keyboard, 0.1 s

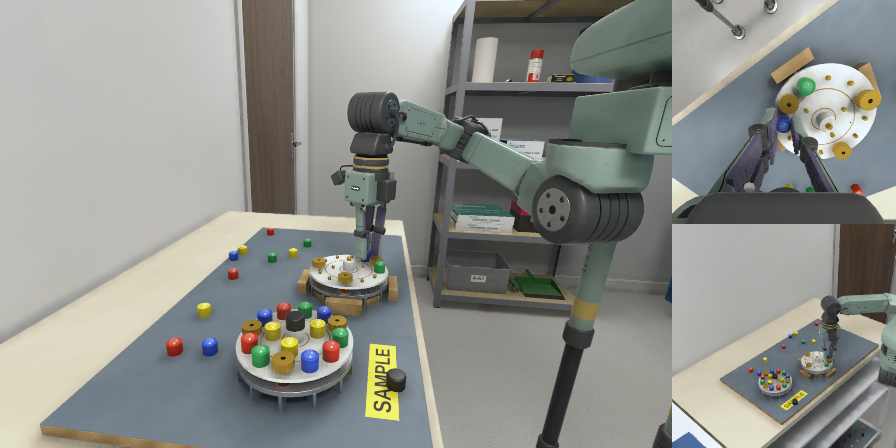R 62 234 630, -1 100 0, -65 -1 -76, 17. Base. Camera 315, 1 28 96, 100 -2 0

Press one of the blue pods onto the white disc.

> r1 x17
